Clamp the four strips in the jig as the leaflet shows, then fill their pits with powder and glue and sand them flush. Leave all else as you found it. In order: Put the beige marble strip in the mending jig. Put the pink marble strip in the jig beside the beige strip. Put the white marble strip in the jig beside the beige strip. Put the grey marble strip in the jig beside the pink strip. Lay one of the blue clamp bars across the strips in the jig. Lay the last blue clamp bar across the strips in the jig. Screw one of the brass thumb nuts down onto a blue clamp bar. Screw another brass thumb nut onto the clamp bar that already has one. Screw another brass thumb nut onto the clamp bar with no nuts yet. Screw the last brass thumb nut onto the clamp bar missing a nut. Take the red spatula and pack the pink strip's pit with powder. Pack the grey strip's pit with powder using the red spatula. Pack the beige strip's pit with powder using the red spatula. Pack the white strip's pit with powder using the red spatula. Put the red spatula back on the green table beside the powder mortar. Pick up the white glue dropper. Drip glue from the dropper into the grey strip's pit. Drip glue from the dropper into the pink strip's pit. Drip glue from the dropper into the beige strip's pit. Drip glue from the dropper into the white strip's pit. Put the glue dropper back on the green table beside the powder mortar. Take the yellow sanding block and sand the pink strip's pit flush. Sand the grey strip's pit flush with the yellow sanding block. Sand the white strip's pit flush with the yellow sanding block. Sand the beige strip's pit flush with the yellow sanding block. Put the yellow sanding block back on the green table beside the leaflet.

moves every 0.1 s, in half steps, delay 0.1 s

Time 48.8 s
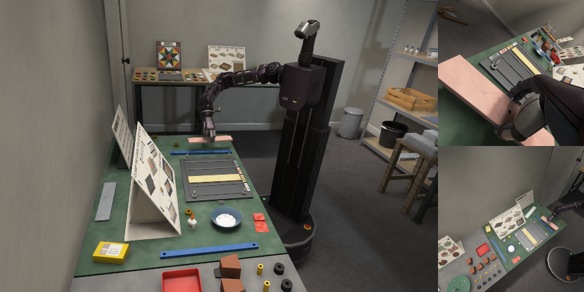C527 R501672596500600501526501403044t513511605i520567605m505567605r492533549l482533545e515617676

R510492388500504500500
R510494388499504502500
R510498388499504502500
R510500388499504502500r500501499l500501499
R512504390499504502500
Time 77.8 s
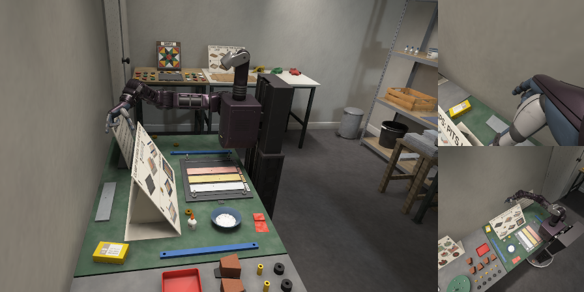C527 R414621501530573439412497453054t513494604i513584605m505537562r491534556l482533550e441622595

R485546489498498500500
R485554491498494500500t500502500
R487558491498490500500t500506501i500497501r499500500
R487562493498490498500t500501500i500499500
R487562493500488498500
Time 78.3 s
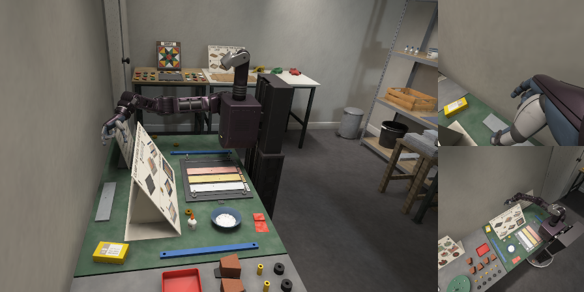C527 R409633498533572438413497450044t513502605i513578605m505537562r492534556l483533550e442630593

R484562495500488500500
R484560495500492502500
R486560497
R490556499504504502500
R492552499506510503500e504518502
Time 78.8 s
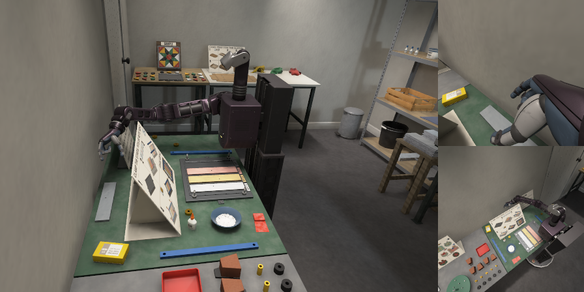C527 R405649497538571441417497444043t513501604i513577605m505537562r491534556l482533550e444638590

R492552499508514503500e503514506
R492552501508516505500
R492552501508516505500
R494552501508518505500
R492554501508518505500
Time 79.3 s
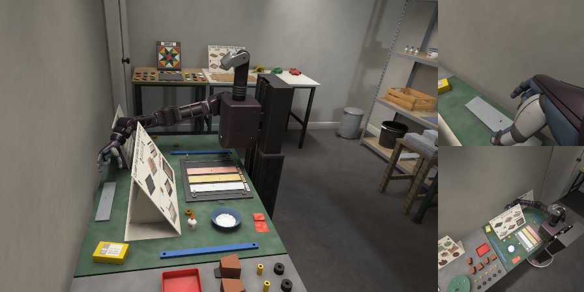C527 R402665497528576442411498455043t513501604i513577605m505537562r491534556l482533550e445644591

R492552501508518505500
R492552501508516503500
R494550501508516503500
R494546501506516505500
R496538500506514505500
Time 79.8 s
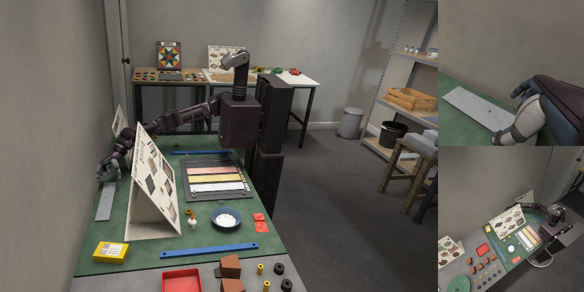C527 R399677498518580443406498467043t513501604i513577605m505537562r491534556l482533550e447648590

R498522500
hold
hold
hold
R500514500
R500530500
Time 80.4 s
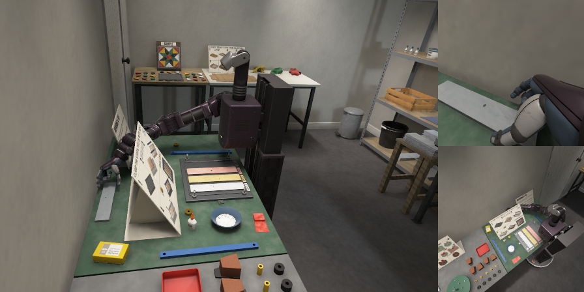C527 R398682498513582444404497473043t513501604i513577605m505537562r491534556l482533550e448651588

R502534498
R502526498
R502514498e500500498
hold
R502502500t499500500
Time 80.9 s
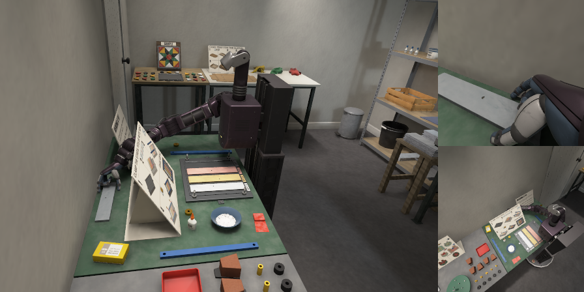C527 R398689498513582444404497473044t514501604i513577605m505537562r491534556l482533550e449653587

Rt499505500i500494500
hold
Ri499494500
Rt498505500i499495500
Rt498505500i500495500
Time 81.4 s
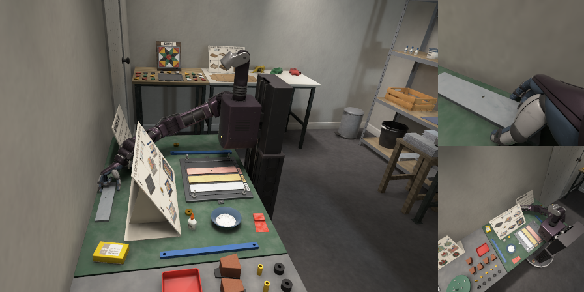C527 R398689498514582444404497473036t514505604i512570605m505537562r491534556l482533550e449653588

Rt498505500i501500500
Rt498505500i500501500
Rt498505500
Rt498505500
Rt498505500
Rt498505500
Rt498501500i500499500
Rt499511499i501489499m500500499r500500499l500500499
Rt500525496i502475496m500500497r500500497l500500498
Rt501537490i504465490
Rt501536489m500500497l501500498
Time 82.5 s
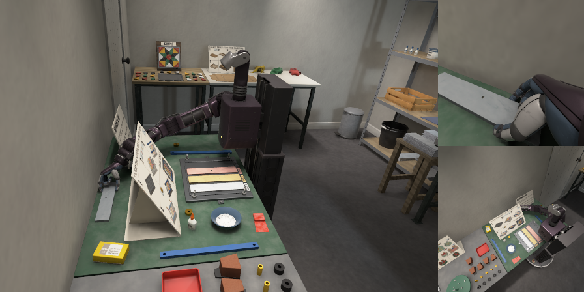C527 R398689498514582444404497473029t515511604i512567605m505537560r491534554l482533549e449653588

Rt501538488i505465489m500500497r500500498l501500498
Rr500500498
Rm500500497r500500498l500500498
hold
Rt502537487i496464487m500500498r500500498l500500498
Rm500500498r500500498
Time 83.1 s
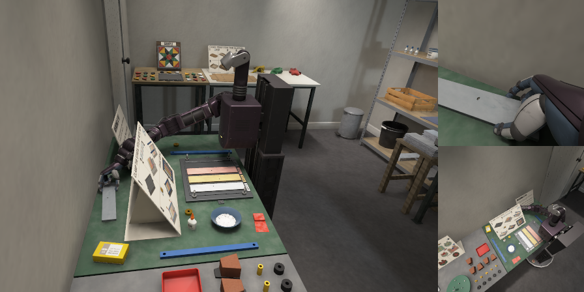C527 R398689498514582444404498473028t514512605i521567606m505537556r492533551l482533546e449653588

R500500502504500502500t504537487m500500498r500501498l500501498
R499498508508498505500
R499496514513494507500
R500494520519492508500t502529492i501471492m500501499r500501499l500501499
R500494522521490510500t500520496i500480496r500501498
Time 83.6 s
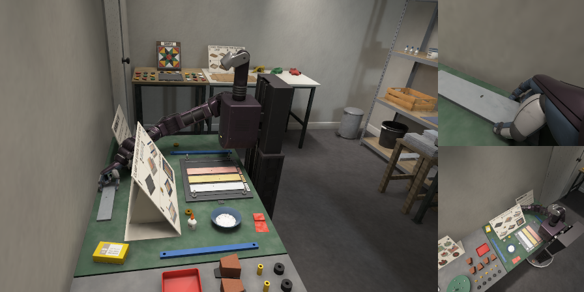C527 R398689500513585449404497471028t516512605i514568605m505537553r492534549l482534544e449652588

R500494522521490510500i501481497
R500496520521490508500t500524495i503478496r500501499l500501499
R498496520521492508500t500527493i504474494
R500496520521492510500t500530492i505470492
R500496522523490510500t500533490i505467490
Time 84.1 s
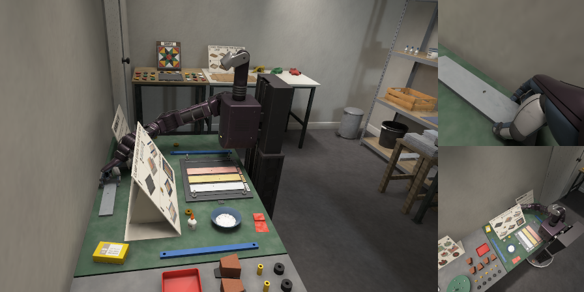C527 R397688506510594466407496463029t517512604i511568605m505538553r492536547l482535542e447648590

R500498520521490508500t499536488i505464488
R501500516516492505500
R501500510510496505500
R501500506506498503500
hold
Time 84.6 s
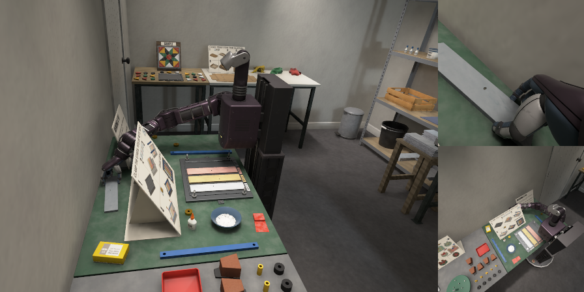C527 R397688511505598481410496456028t518512604i513568605m505538553r492536547l481535542e446645590

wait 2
R502498498t498519497i501480497
Rt501500500i500499500
R502496498t500498500i500502500
Rt500496500i501504500
R502496500t499488499i501510500m500499502r500500501l500500501
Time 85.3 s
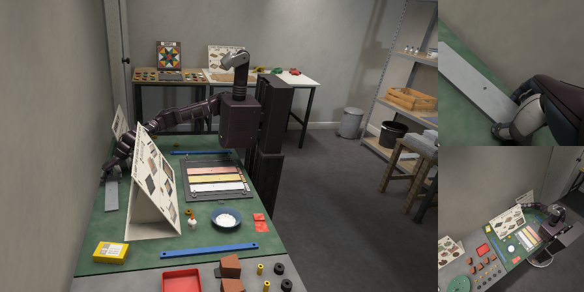C527 R397688511505598483410497456032t518510605i513570605m505538553r492536547l481535542e445644590

Rt497489500i500511500m500500505r500498505l500499503
Rt496494500i500505500m500500505r500499504l501498505
Ri499499500m500500505l500499503
Rt498502500m500499504r500500502l501498503
R503500494498500498500i500498500m500499504l501499503
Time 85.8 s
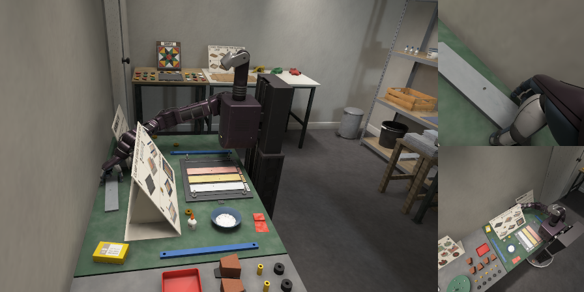C527 R397688511505598483410497456045t514500604i513579606m505537559r492535551l482534546e445644590

R505500488492502497500t499501500r500500502
R508500483484506495500m500500502r500500502
R510498477481508492500l500500501
R510500473479508490500r500500502
R511500471477508490500
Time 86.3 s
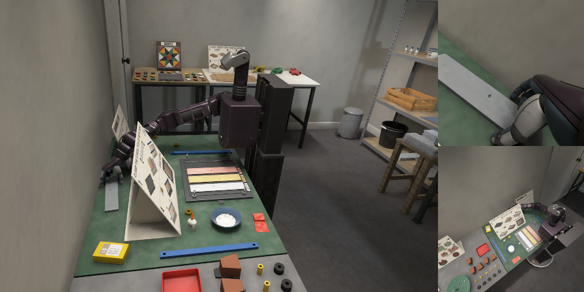C527 R398688507509596472409496459043t513501604i513577606m505537562r492534554l482532549e446646590

R512500473477508492500
R512500473477508492500e506514497
R513500471477508490500
R510502473477508490500
R510504477481508492500
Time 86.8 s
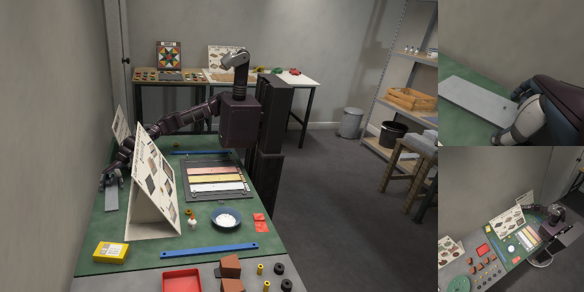C527 R401688499514587452406497467043t513501604i513577606m505537562r492534555l482532550e448650588

R507504485486506497500
R505506492492502497500
hold
R502502498500500500500
hold
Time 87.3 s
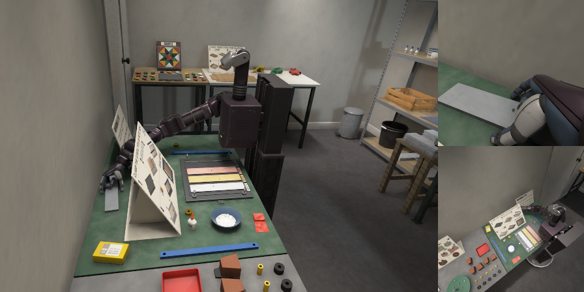C527 R402689496516581444405498470043t513501604i513577606m505537562r492534555l482532550e450653588

Rt499505500i500496500
R502502498
Ri500496500
Rt499505500i500496500
Ri500496500
Rt499505500i500496500
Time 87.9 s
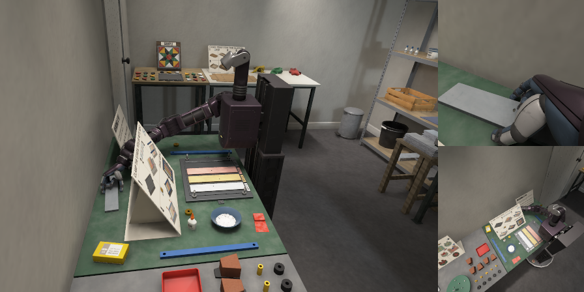C527 R402689496515582444405498470036t514505604i513571606m505537562r492534555l482532550e450653587

Rt499505500i500501500
Ri500501500
Rt498505500
Rt498505500
Rt498505500
Rt498505500
hold
Ri500496500
Rt499514498i501485499m500500498r500500499l500501499
Rt500524495i502475496m500500497r500500498l500500498
Rt500527494i502474495l501500498
Rt500529493i502473494m500500497r500500498l501500498
Rr500500498l501500498
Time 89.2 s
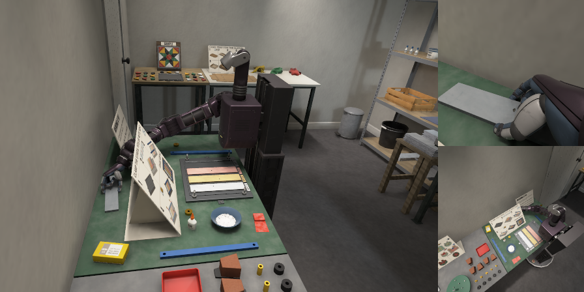C527 R402689496515582444405497470028t515512604i513569606m505537560r492534553l483533548e450653587

Ri503473494m500500497r500500498l500500498
Rr500500498l500500498
R500500500
R500494500m500500498r500500498l500500498
R500484500500498500500
R500476502498494502500m500500498r499500498l500501499
R501468506498492502500
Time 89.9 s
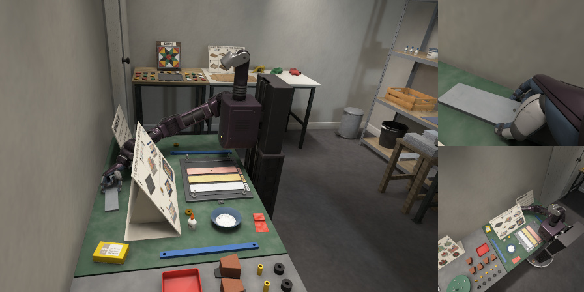C527 R402688496516582445405498470028t513513605i512569605m505537555r492534549l482533544e450653588

R503472508498492500500t504528492m500501498r500501498l500501499
R501474506498492500500
hold
R502490500
R502496500r499501499l500501500
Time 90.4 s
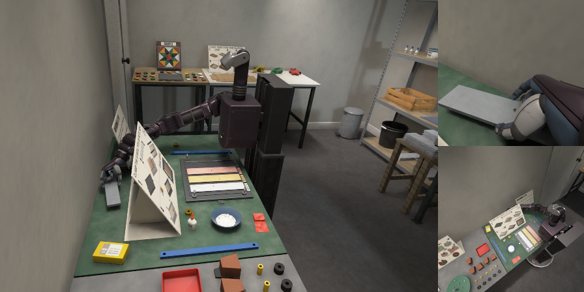C527 R402682498519581444407497464028t513513604i512569605m505538553r492535547l482534543e448651590

hold
hold
R504482500498496498500
R504466498496492498500
R506448499494488497500
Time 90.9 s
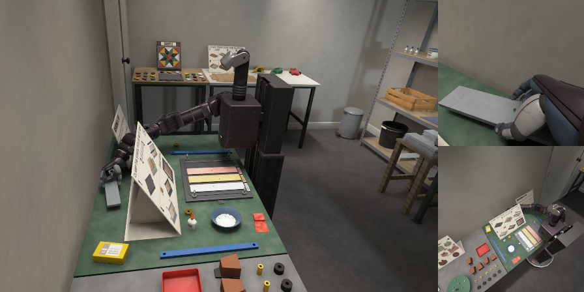C527 R402681498520581444407497463028t513513604i512569605m505538553r491536547l482535543e448650590

R506440499492486495500
R506436499492486495500
R506434499492486495500e490470503
R508434499492486495500e490468503
R508434499492486495500
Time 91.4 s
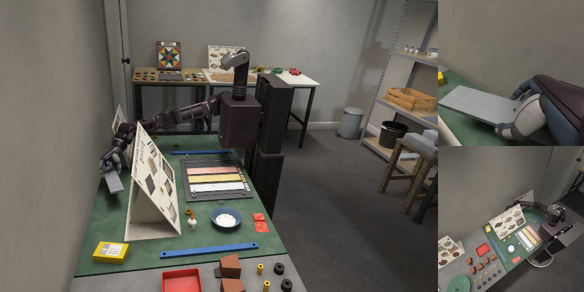C527 R403667497529576443412498453028t513513604i512569605m505538553r491536547l482535543e445644591

R508436497492486497500
R508434497492486497500
R510432499494492497500t504528493
R514430503496500498500
R518430506498506500500
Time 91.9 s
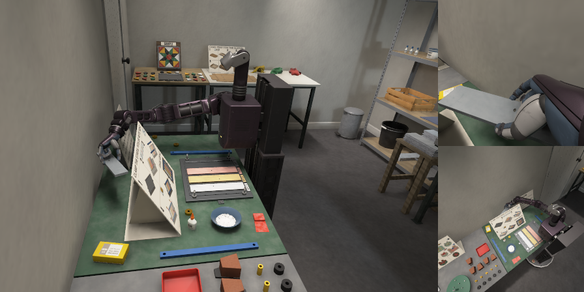C527 R405649497538571441418497443028t513513604i512569605m505538553r491536547l482535543e443636591

R522428506500512500500
R522428504502514500500
R522428504502514500500e493452511
R526428506504510502500
R533432509504506504500
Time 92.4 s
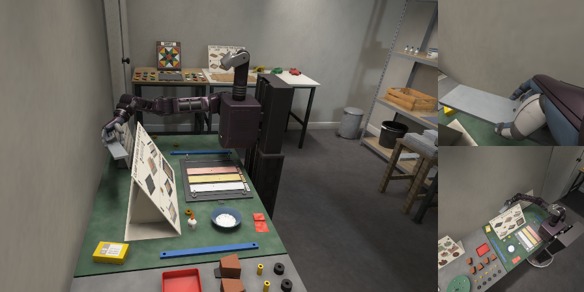C527 R409633498532572438413498452028t514513605i512569605m505538553r491536547l482535543e442628594

R543438510506500505500
R551446509508494505500
R565460510508492503500e499462512
R579470513506494503500e500460528
R589478514504494502500e500466528
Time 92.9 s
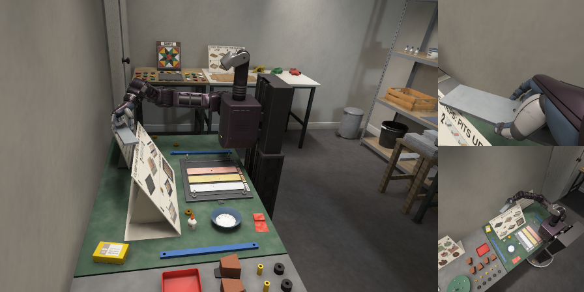C527 R423618501530576443413497451028t514513605i512569605m505538553r491536547l482535543e441616598

R589482514e500478520
R583486513502496500500e501484512
R575488511502496500500e503474512
R557488509502496500500e505464514
R540490506e505468510
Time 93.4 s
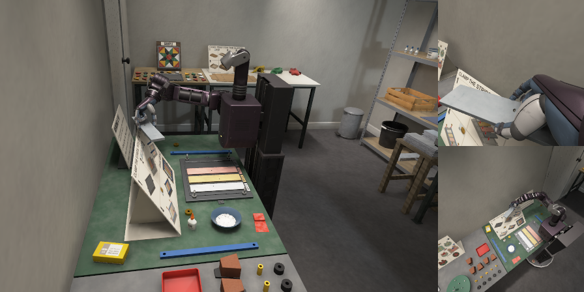C527 R442615504531578445414497448028t514513605i512569605m505538553r491536547l482535543e441611602

R522494504502498500500
hold
hold
hold
R502498498
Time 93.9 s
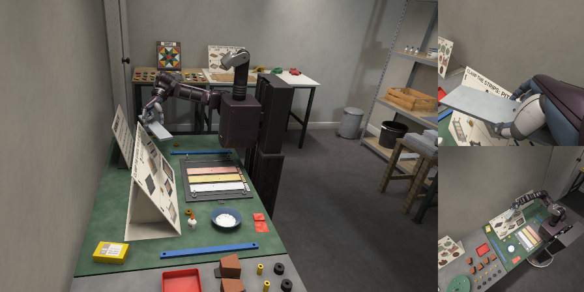C527 R446614505531578446415497447028t514513605i512569605m505538553r491536547l482535543e442607603

R502494498
R502484498e500486500
R504468500e500470500
R504454500e500456500
R504446500e500450500
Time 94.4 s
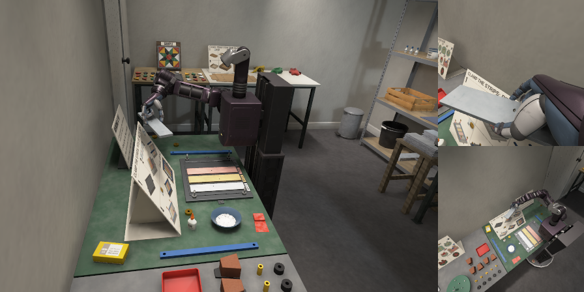C527 R447608505531578446415497447028t514513605i512569605m505538553r491536547l482535543e442602603

R502438498e502444498
R502448498e502450498
R502456498e500458500
R502456500e500458500
R502454500e500456500
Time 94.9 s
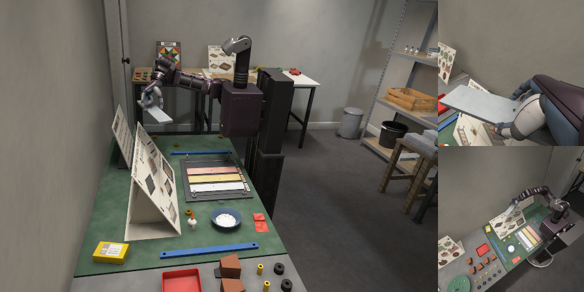C527 R446597505531578446415498447028t514513605i512569605m505538553r491536547l482535543e442592603

R504456500e500458502
R504456498e500458500
R502458498e500458500
R502464498e500462502
R502476500e498472504
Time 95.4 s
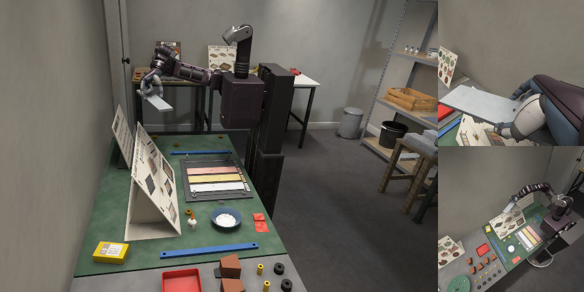C527 R446585505531578446415497447028t514513605i512569605m505538553r491536547l482535543e442579603

R504488500
hold
hold
hold
hold
hold
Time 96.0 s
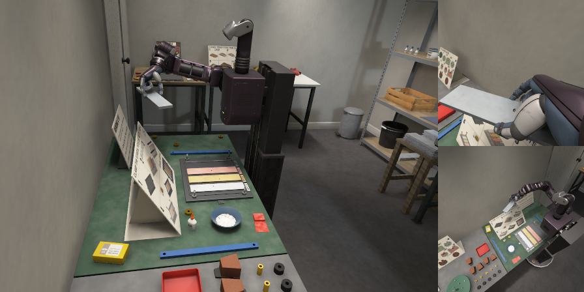C527 R446584505531578446415497447028t514513605i512569605m505538553r491536547l482535543e442577603

Rt501528492 B495501505
B484503517
B470505531
B457507544
B447508553
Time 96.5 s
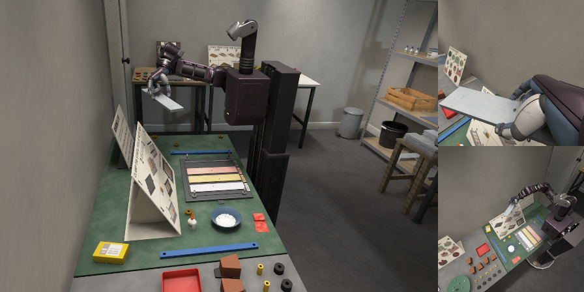C527 R458584499535578448419498442028t513513604i512569605m505538553r491536547l482535543e447577599

B440509560
B438509563
B438509564
B441509561
Rt504528493 B449508552
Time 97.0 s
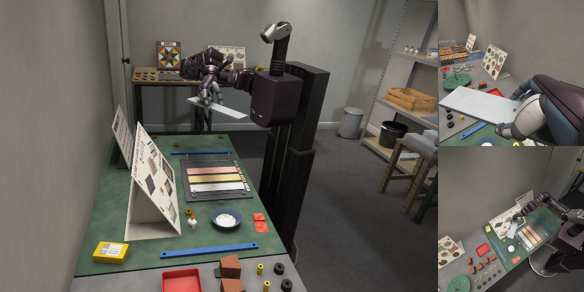C527 R513584485546578458435497424028t513513604i512569605m505538553r491536547l482535543e479577577

B458507543
B470505531
B485502515
hold
hold
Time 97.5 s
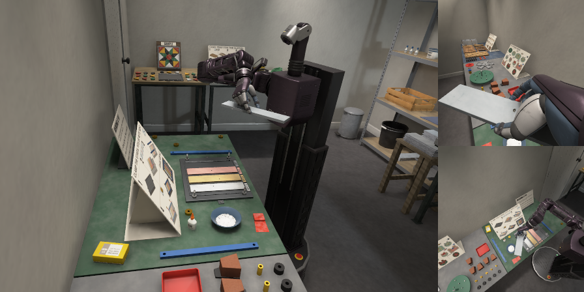C527 R535584483550578462443497418028t514513605i512569605m505538553r491536547l482535543e492577572

hold
hold
hold
hold
hold
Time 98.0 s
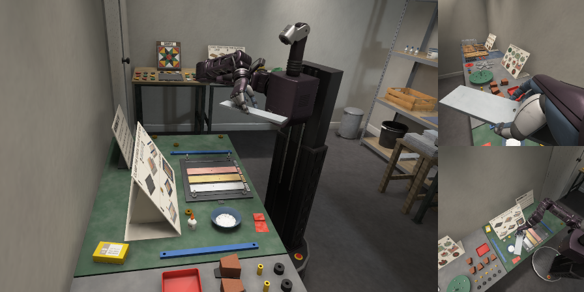C527 R534584483550578462442497418028t514513605i512569605m505538553r491536547l482535543e492577572

R501498503
R495500518500494500500
R487504538500488500500
R473514563501480503500
R465524583501474503500
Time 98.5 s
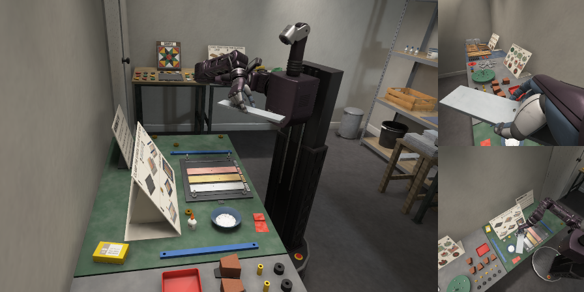C527 R531586490552579466449497414028t514513605i512569605m505538553r491536547l482535543e489581578

R461536590501472503500
R462548589502472501500
R466560581502474501500
R469568576501476503500
R472576574501478503500
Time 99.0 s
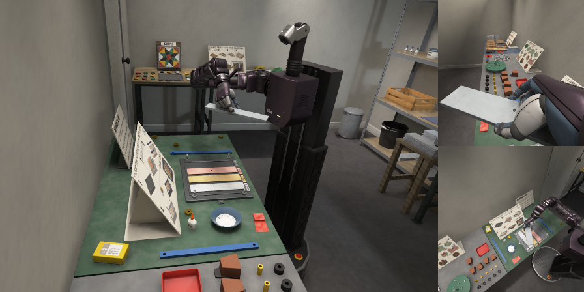C527 R522597510557579478468497405028t514513605i512569605m505538553r491536547l482535543e484592597

R473578572502478501500
R472582569502480501500e515548578
R472584565502480501500e519542576
R474586561501480503500e522538570
R475588559501482503500e523534562
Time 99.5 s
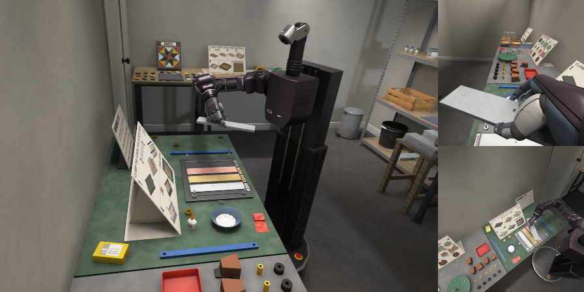C527 R514619528559580489485497401028t514513605i512569605m505538553r491536547l482535543e487606618

R476588558501482503500
R477590556502482501500
R478592554502484501500
R479592552501484503500
R479592552501484503500
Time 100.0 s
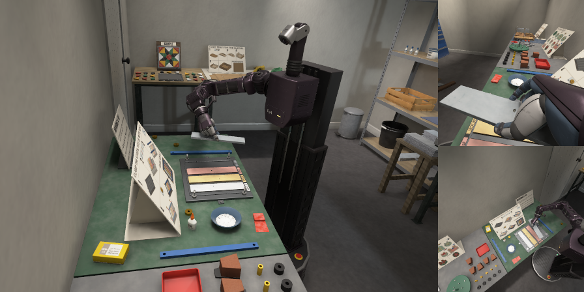C527 R507645545559581498502497400028t514513605i512569605m505538553r491536547l482535543e494616633

R480594550501482503500
R481594549501484503500
R482594547501484503500
R483590541499486502500
R488580532499488502500e508522493
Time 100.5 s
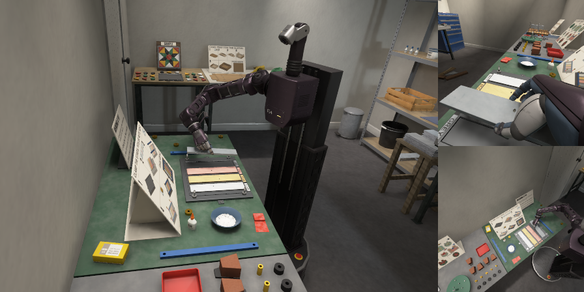C527 R502667557558581506515497401028t514513605i512569605m505538553r491536547l482535543e498622636

R493564517
R499546506
R502522501
hold
hold
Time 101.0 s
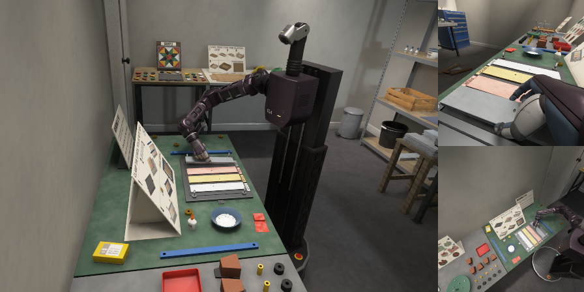C527 R501680560557582508518497402028t514513605i512569605m505538553r491536547l482535543e500627634

hold
R500504500492498498500
R497512501483496493500
R499514502
R500510500
R501506498
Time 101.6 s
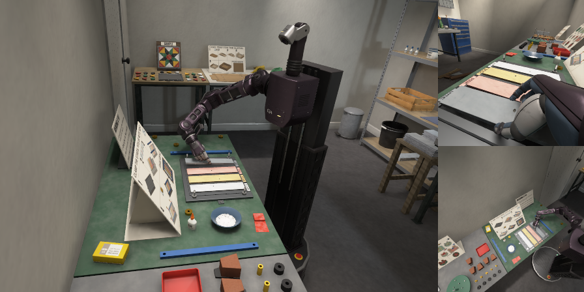C527 R500682560559580503520489403028t514513605i512569605m505538553r491536547l482535543e501629634

hold
R503500499502498501500
R503500499504496502500
R502500496508498502500
R502500496511500501500
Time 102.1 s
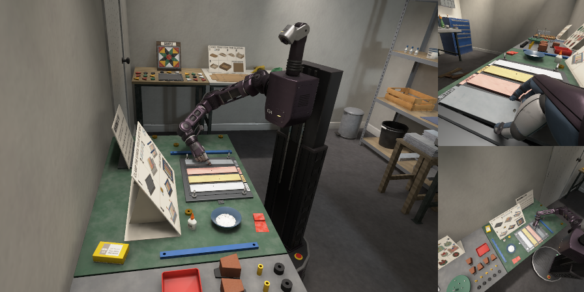C527 R501684560559581505521490403028t514513605i512569605m505538553r491536547l482535543e501630633

R504500497511502501500
hold
R505498498504502502500
R507498499
R506498501
